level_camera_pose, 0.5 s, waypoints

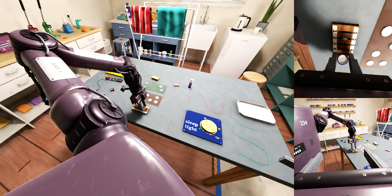R 279 271 16, -76 7 65, 65 -1 76, 110. L -23 518 426, 27 96 -12, 40 0 92, 30. Camera 553, 0 72 70, 100 0 0
R570568254424507565565499576110 L494629356527596488540500592030

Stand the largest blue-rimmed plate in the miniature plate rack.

L494630356526596488540501592028
